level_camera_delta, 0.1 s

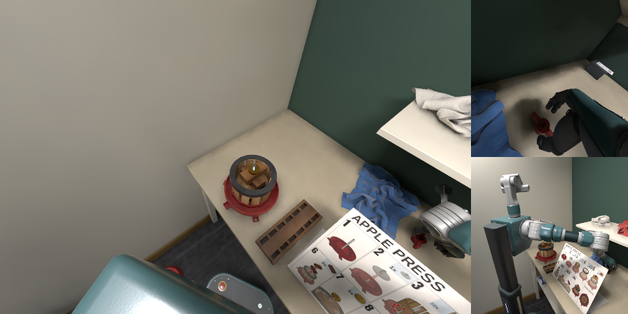R 633 640 152, 9 98 19, 91 0 -41, 52, tips 15 13 124, 24 81 125, 6 81 125, -10 40 66, -22 39 60. Base. Camera 692, 0 80 60, 100 0 0

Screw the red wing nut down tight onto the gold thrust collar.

R500503500500500500499t500503500i500497500m500498500r500500499l500500500 B500500500
